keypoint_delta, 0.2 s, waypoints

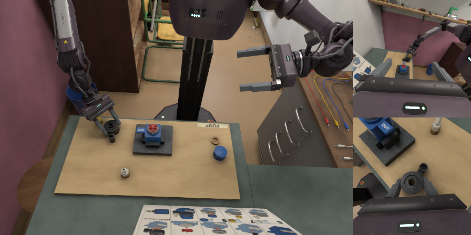R -220 747 481, 45 81 -38, -65 0 -76, 57. L 201 390 446, -95 29 10, 8 -10 99, 110. Base. Camera 783, 5 81 58, 100 -6 0

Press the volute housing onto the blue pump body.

R501494500493501491504501507 L500500500 B500500500
